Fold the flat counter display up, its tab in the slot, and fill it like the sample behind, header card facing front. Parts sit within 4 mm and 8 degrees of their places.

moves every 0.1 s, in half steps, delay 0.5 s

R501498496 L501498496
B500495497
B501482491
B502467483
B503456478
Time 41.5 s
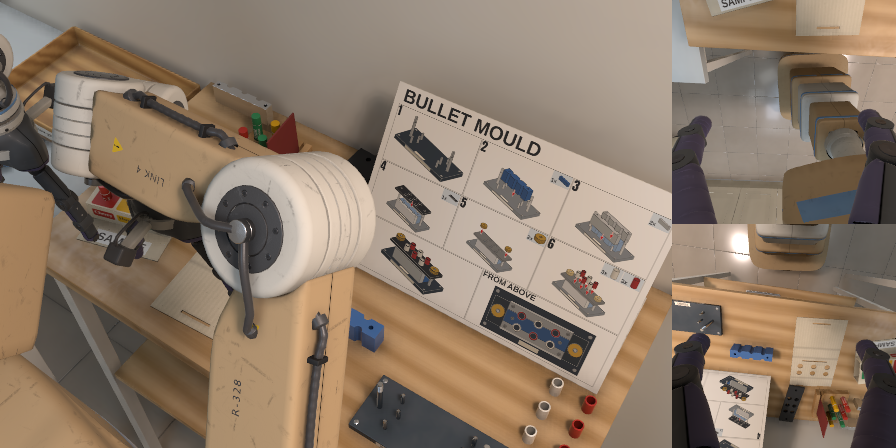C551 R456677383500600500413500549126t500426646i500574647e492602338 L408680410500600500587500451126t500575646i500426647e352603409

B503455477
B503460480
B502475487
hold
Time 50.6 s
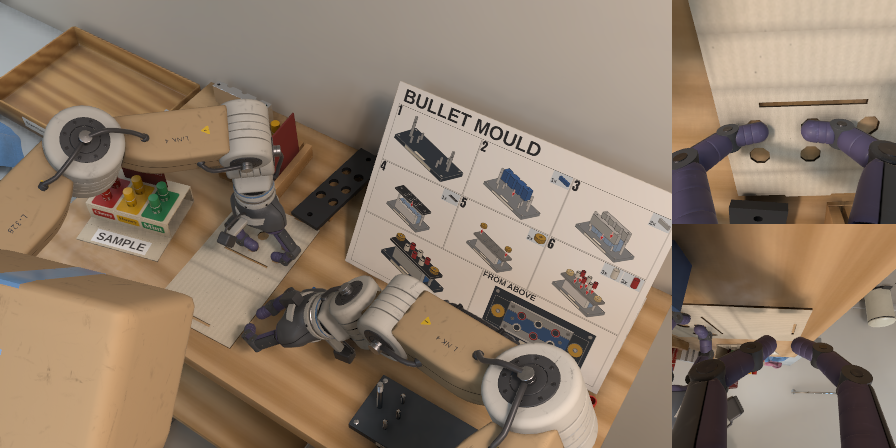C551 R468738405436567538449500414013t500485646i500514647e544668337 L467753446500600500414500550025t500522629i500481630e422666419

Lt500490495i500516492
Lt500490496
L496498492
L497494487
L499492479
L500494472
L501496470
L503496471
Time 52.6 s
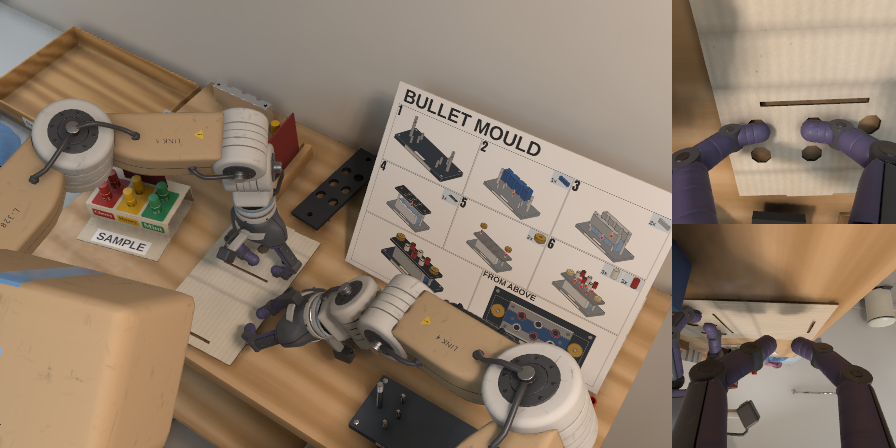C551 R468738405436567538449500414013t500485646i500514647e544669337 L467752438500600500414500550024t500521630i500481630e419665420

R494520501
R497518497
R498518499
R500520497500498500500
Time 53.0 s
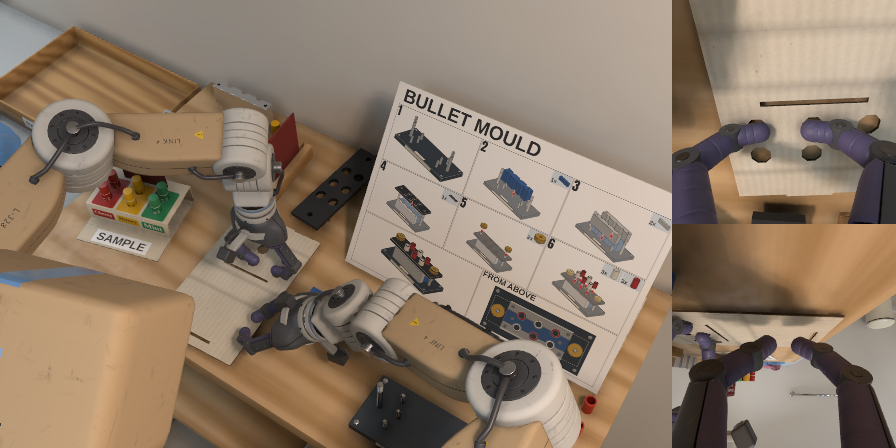C551 R465743407436567537450500413013t500485646i500514647e541672340 L467752438500600500414500550024t500521630i500481630e419665420

Li500508497
Lt500493497i500509496
Rt500501500i500497499 Lt500492496i500511495
Rt500505498i500492497 Lt500491495i500512494
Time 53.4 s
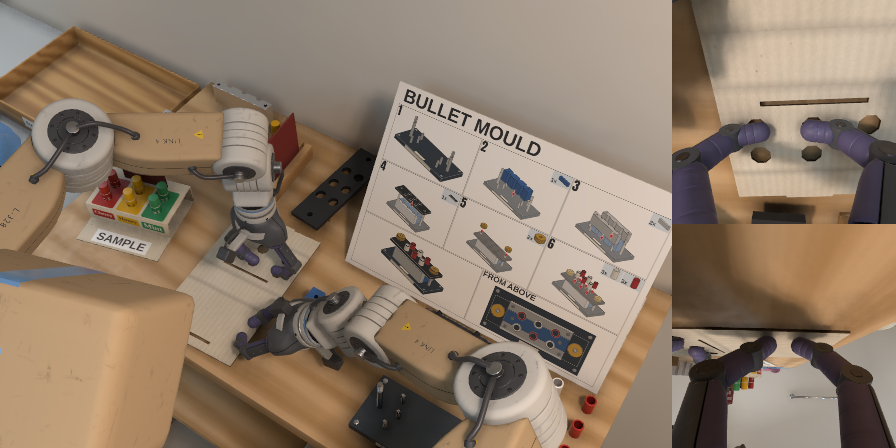C551 R463748408436567537450500414012t500486646i500514647e539675341 L467752438500600500414500550024t500521630i500481630e419665420

R499520494i500491497 Lt500490494i500515492
R499522494t500503499i500493498 L498496496504500498500t500489494
Rt500498501i500502501 L498492496509500495500i500516492
Rt500494503i500508503 L497484495515500491500
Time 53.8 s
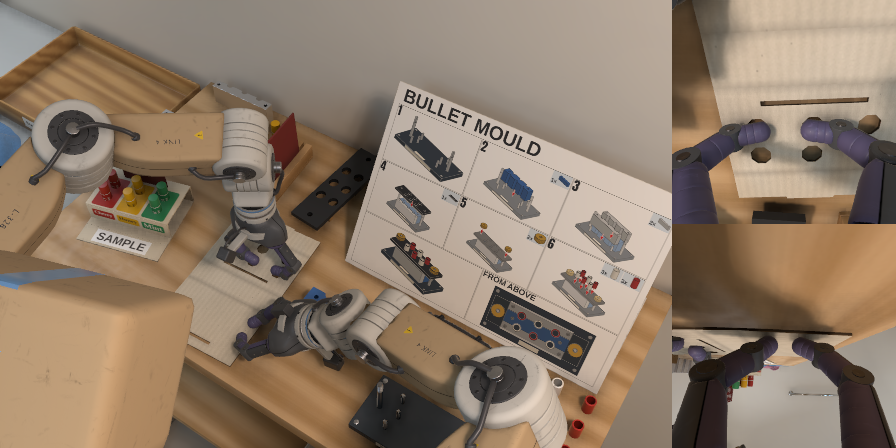C551 R463748408434566538451501413012t500486645i500515646e539676341 L467752438500600500414500550024t500521630i500482631e419665420

Rt500493503 L495476493520500488500
Rt500493503i500509503 L495472491524500486500
Rt500492503i500510503 L495470488525500485500
Rt500492504i500511504 L491470485530500483500
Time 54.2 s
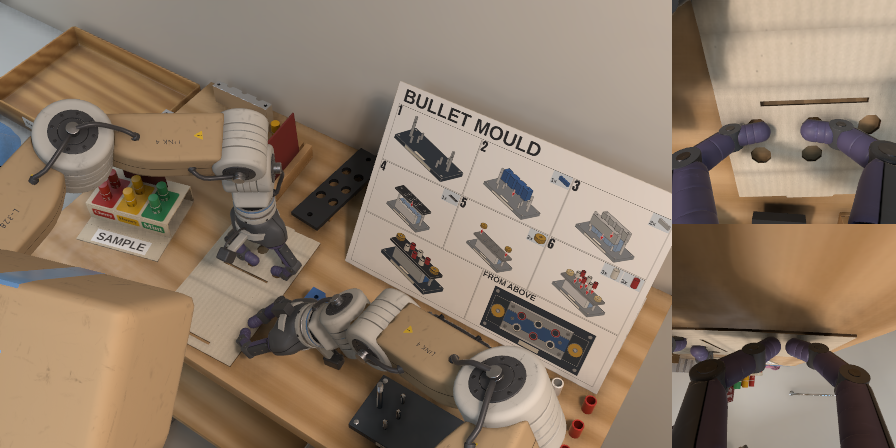C551 R464749409435565538450501413002t500490643i500508644e539677341 L467752438501600502414500551024t500521630i500481630e417664421

Rt500491504i500512504 L491468482531500481500
Rt500490504i500513504 L490470481531500481500e488472495
Rt500489504i500513504 L489474478530500483500e506464487
Rt500488505i500514505 L488476477530500483500e518472484
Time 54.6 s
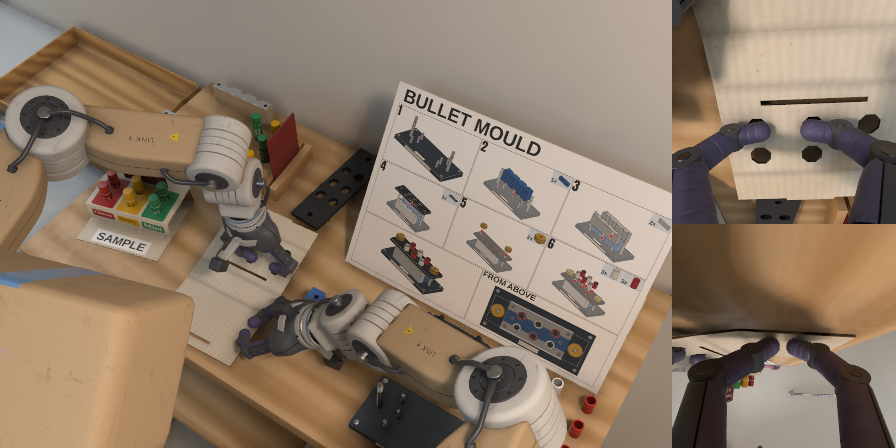C551 R463749409435565538450501413006t500488644i500510644e539677341 L467749438509598516414499550024t500521630i500482631e411662424

Rt500488505i500515505 L486478476530500483500e529474480
Rt500487505i500515505 L488482477525500485500e544472471
R499522494t500486505i500516505 L489486478523500488500e555472465
Ri500516504 L491490482518500491500e553478463
